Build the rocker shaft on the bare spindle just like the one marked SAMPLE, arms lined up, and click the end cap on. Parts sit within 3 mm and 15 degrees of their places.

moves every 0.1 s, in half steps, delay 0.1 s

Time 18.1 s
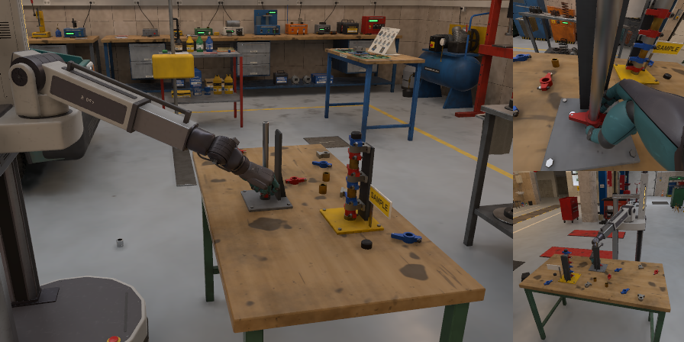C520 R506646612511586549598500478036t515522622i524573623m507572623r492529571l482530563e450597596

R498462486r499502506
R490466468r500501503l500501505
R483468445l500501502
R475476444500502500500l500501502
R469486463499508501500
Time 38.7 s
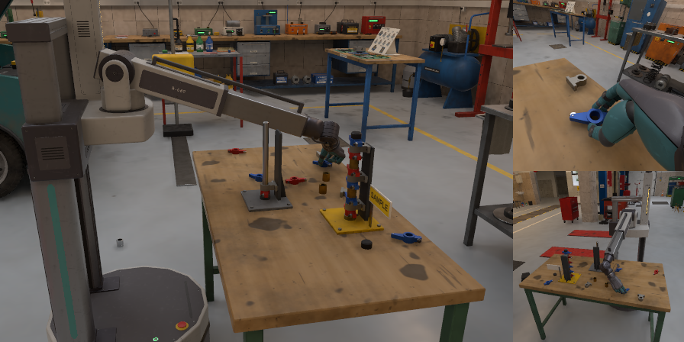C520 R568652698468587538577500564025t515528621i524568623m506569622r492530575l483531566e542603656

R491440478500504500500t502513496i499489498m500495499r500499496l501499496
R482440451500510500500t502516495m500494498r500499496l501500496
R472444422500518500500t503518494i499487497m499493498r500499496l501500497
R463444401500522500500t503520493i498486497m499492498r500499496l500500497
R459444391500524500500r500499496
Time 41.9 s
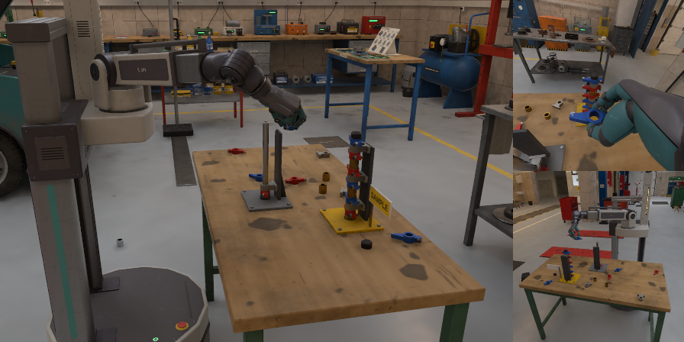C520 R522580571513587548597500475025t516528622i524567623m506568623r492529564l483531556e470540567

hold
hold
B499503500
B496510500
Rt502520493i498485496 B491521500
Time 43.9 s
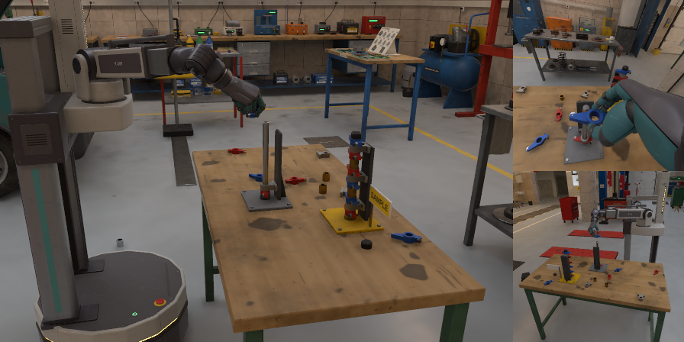C520 R495580607513587548597500475025t515527622i524567623m506568623r492529564l483531556e443540603

hold
R524502508500496500500
R545506516500492500500
R557510521500492500500
R553512522500492500500
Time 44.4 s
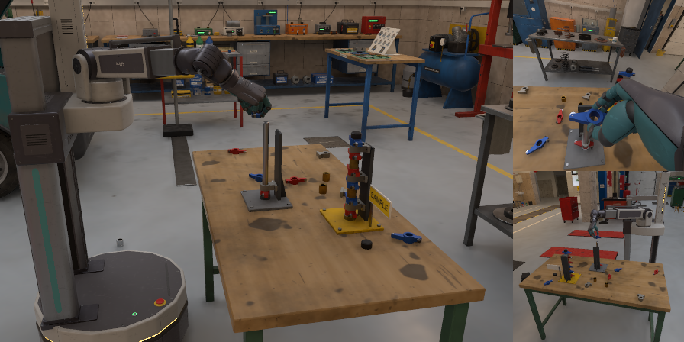C520 R501580609511587549598500478025t515527622i524567623m506568623r492529564l483531556e448541604

R535518520
R516524515
R504526510
R501524504i497485496m500494498
R501528501
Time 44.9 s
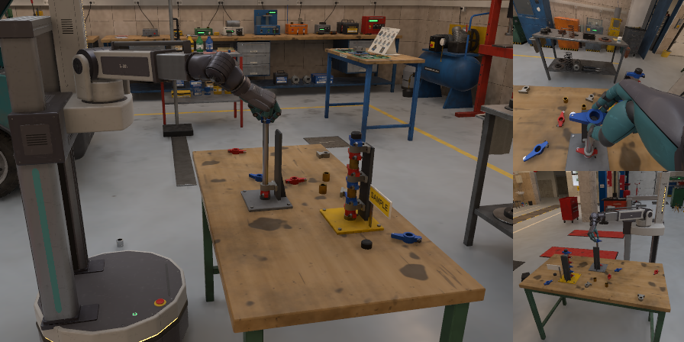C520 R507586613510587549598500481025t515527622i524567623m506568623r492529564l483531556e455545605

R503534500
R503552500
R501572499
R501582499
R503586500
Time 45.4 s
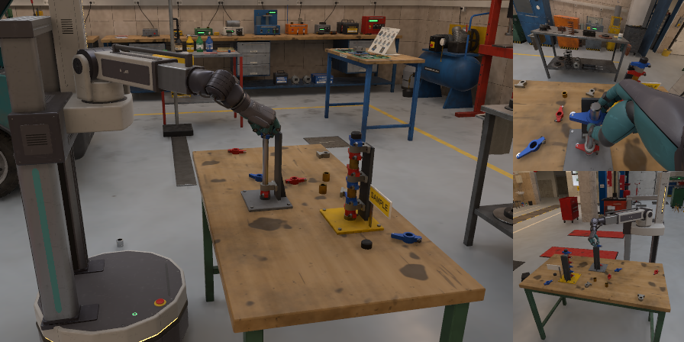C520 R507600613510586549598500481025t516527622i522567623m507567622r492529564l483531556e455555605

R503590500
R503592500
R501590499
R501586499t501520493m500495498
R503578500
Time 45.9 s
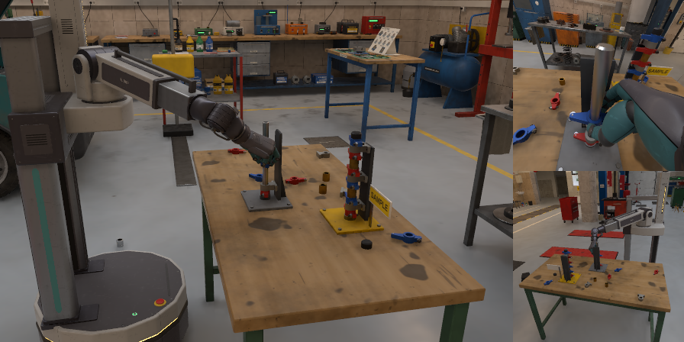C520 R507624613510586549598500481025t516527622i522567623m507567622r492529564l483531556e455575605

R503564500
R501546499
R501530499
R501514499
hold
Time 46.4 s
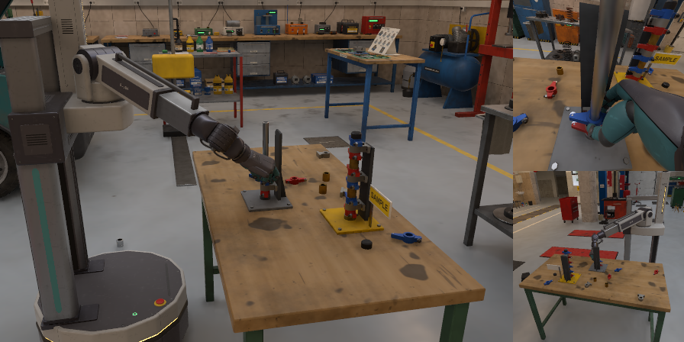C520 R507638613510586549598500481025t515527622i522567623m507567622r492529564l483531556e456588605

hold
Rt500516495i499490498m500497499
Rt500505499i500496500m500499500r500500499
Rt500499500i500501500m500501500r500500499
R503502500r499500500
Ri500502500m500501500r499500500
Rt500499500i500503500m500501500r500500499
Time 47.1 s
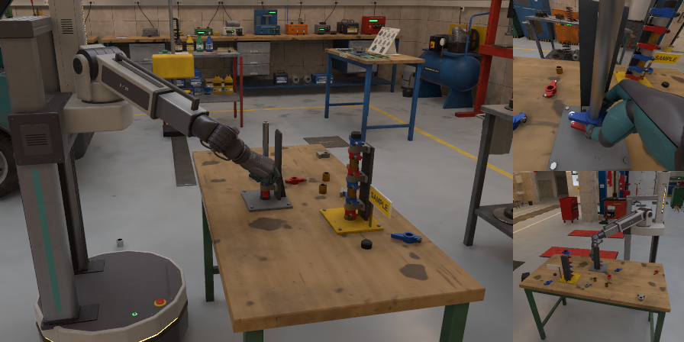C520 R507638612510587549598500481029t516525622i522569624m507569622r492529564l483531556e456589605

Rt500498500i500504500m500503500r500500499
Rt500497500
Rt500498500
Ri500500499r500500504l500500502
Ri501500499r500499506l500499506
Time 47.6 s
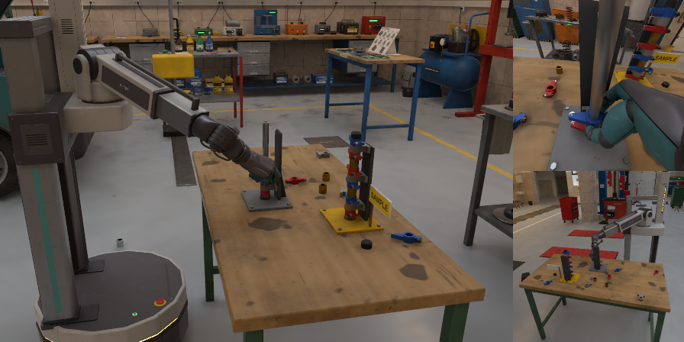C520 R507638612510587549598500481035t516522622i523573624m507572622r492529565l483531557e456589605

Rt499500500m499501500r499501509l500500510
R501496501l500500508
R501482501l499502507
R501466499r500501503l499502505
R498460491l500501502
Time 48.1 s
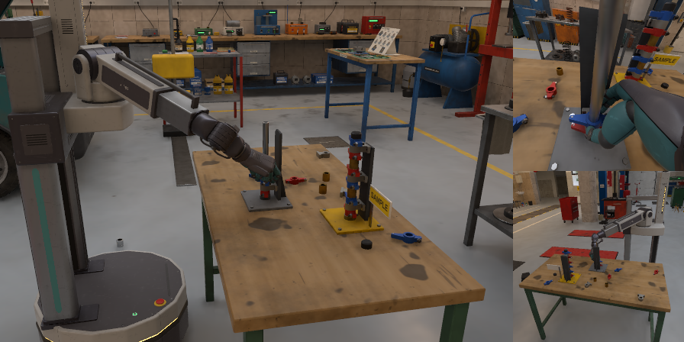C520 R507635613510587549598500481036t515522622i523573623m506573622r491530575l482531567e456588605

R494462479r500501502l500501502
R488468457
R487470439
R500472441499502501500
R520474457496506501500
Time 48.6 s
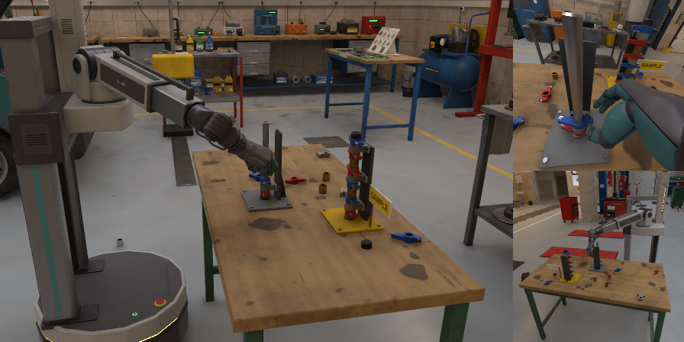C520 R504626602510587549598500481036t515522622i523573623m506573622r491531578l481533570e454580597

R553470475493514501500
R581468488491520502500
R605466496487526504500
R617468504484532506500
R618476516483538508500
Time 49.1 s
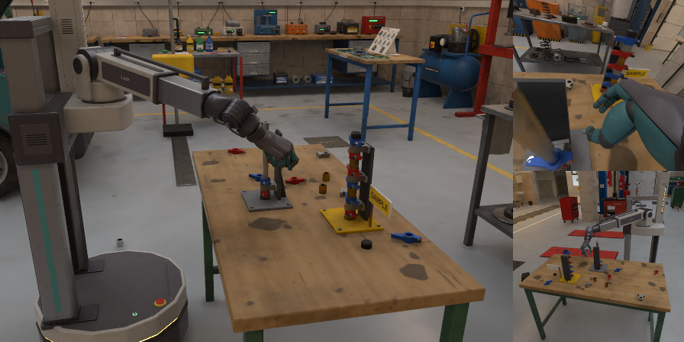C520 R523618596514591540594501465036t515522622i524573623m506573622r491531578l481533570e467571596

R609488527481542509500
R584498532483538508500
R559508535486532505500
R542518540488532505500
R535530550490536507500
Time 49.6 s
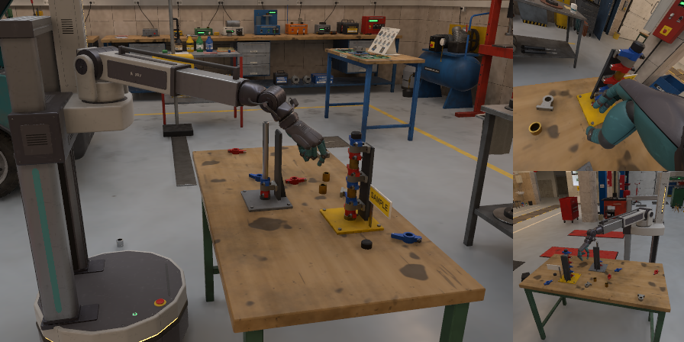C520 R546617602517596522577501436036t515522622i524573623m506573622r491531578l481533570e490566614

R527550568493544510500
R519566586493554510500
R505576591494558508500
R493576587494554505500
R487566572496544504500
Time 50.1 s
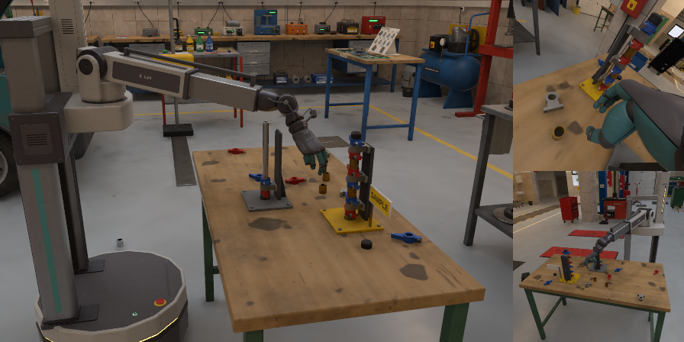C520 R550632621517598509542501409036t515522622i524573623m506573622r491531578l481533570e502577643

R488550555500534503500
R492528529501518501500
hold
hold
hold
hold
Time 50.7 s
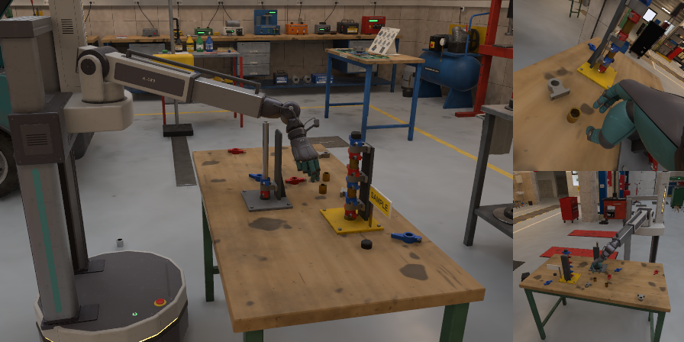C520 R548641630517598504523500403036t515522622i524573623m506573622r491531578l481533570e506586657

hold
R497502500
hold
R500500500
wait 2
R524508502t500498500i500502500m500503500
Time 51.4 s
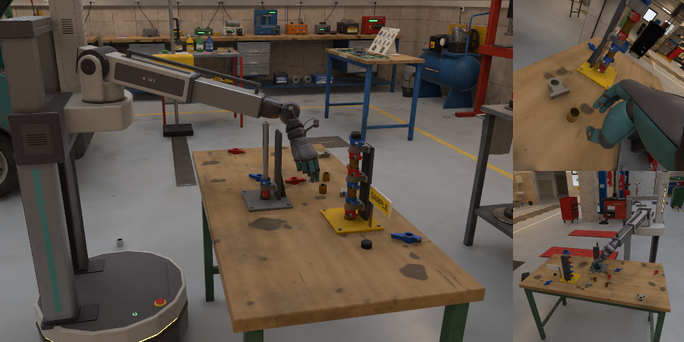C520 R548641630517598504523500403036t515522622i524573623m506573622r491531578l481533570e505586657

R546516506t500496500i500504500m500504500
R549530506i500504500
R537538504
R522540504
R510536502
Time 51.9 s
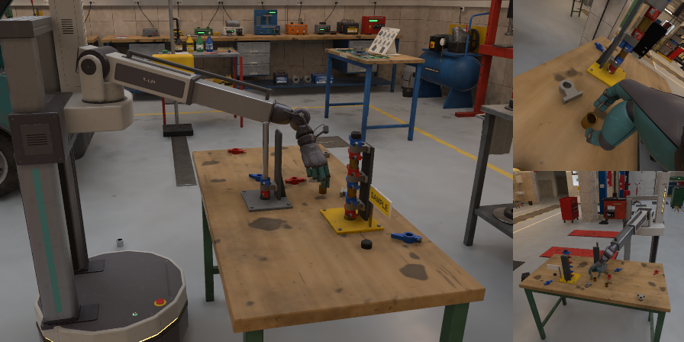C520 R557648631517598504523500403043t515518622i524577623m506577622r491531578l481533570e514591658

R501522501
R500508500
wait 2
Rt500503500i500498500m500499500l501500501
Rt500506500i500495500m500496500
Rt500509500i500492500m500492500
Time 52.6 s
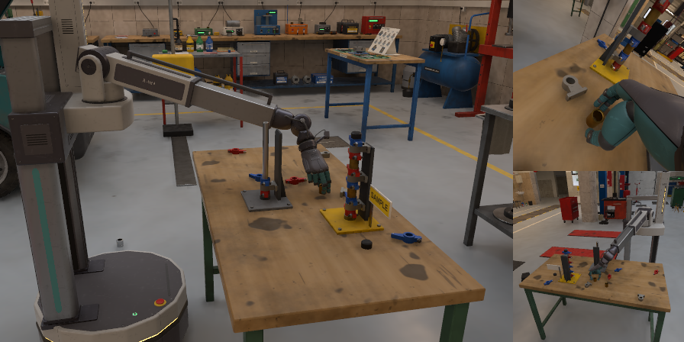C520 R558652631517598504523500403043t515519622i524577623m506576622r491531578l482533570e516596658

Rt500511500i500490500m500490500
Rt500510500i500489500m500489500
Rt501501499i500499500m501500500
Rt501508497i499497499m500497499r500499497l501499498
Rt502517494i499494498m499493497r500499496l501499496
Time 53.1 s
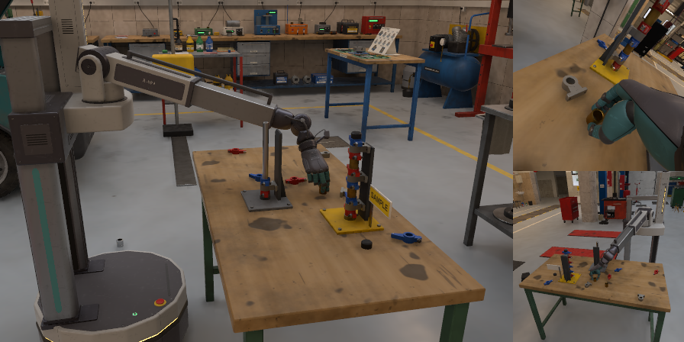C520 R558652631517598504523500403022t515529622i524566623m506566623r491531578l482533570e516596658

R500496500t502519493i499491497m499490496r500499496
R500474500t501511496i499494498m500494497r500499496l502499496
R499448499t501512496i499492498m500493497r500499496l502500496
R488422492500492500500m500493498r500499496l501500496
R475400485500482500500i499493499r500499496l501499496
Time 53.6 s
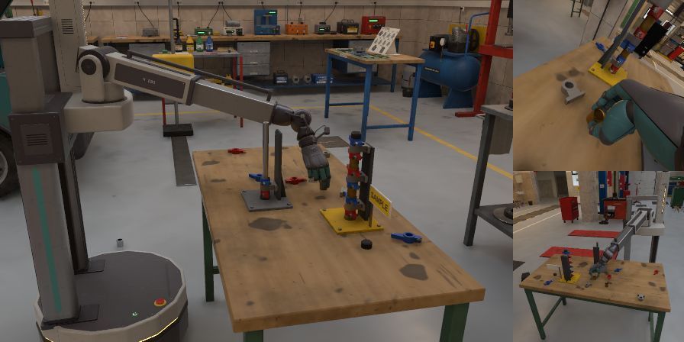C520 R558646631517598504523500403019t515531621i524565622m506566622r492530573l483531564e515591658

R461388476500476500500t501513496i499493499r500499496l500499496
R453386470500472500500t501515495i499492498m500491497r500499496
R448386467500470500500t501517494i499490498r500499496l500500498
R443388465500472500500t502519493m500490496r500500496l500501498
R439392463500474500500
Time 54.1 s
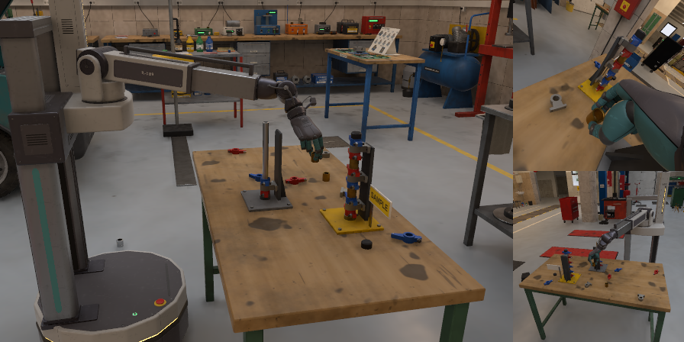C520 R547617625516598508544500410019t515531621i524565623m506565622r492528568l483530558e500566649

R435394462499474501500r500500497
R429400462499476501500
R421404461500476500500
R411416462500476500500
R404428463500478500500
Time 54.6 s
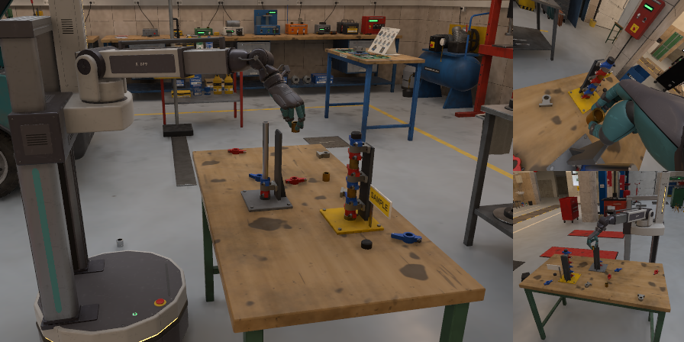C520 R528590615513599511563500423019t515531621i524565623m507565622r492528565l483531557e478543637

R394448467501478501500
R392468471501480501500
R410490479501486501500
R433500486500490500500
R465504494
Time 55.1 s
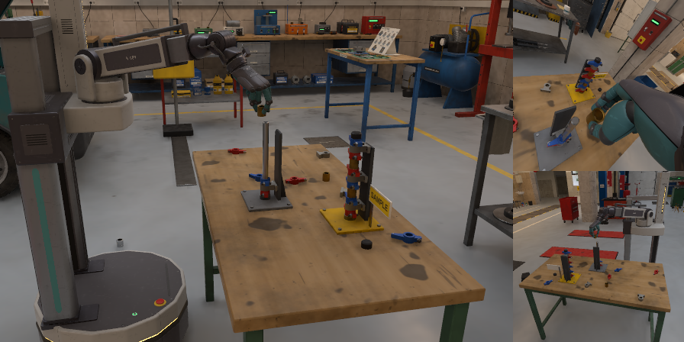C520 R501577607512598513576499436019t515531621i524565623m507565622r492528565l483531557e451533628

R490504498
hold
hold
R501500501
hold
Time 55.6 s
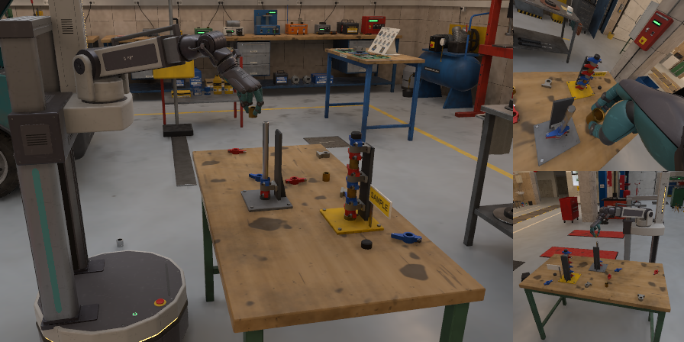C520 R497578606511598513578500437019t515531621i524565623m507565622r492528565l483531557e446534627

Rt503518493i498490497r500501498
R503500503
hold
hold
hold
R519504512
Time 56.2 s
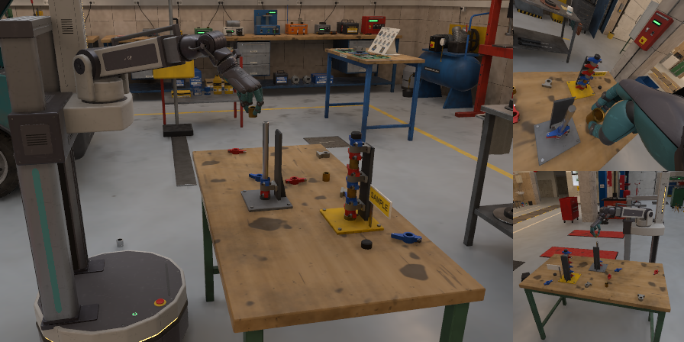C520 R497578606511598513578500437019t515531621i524564623m507565622r492529564l483531556e446534627

R537508526
R545512532501500499500
R541514530
R530518524
R516524515
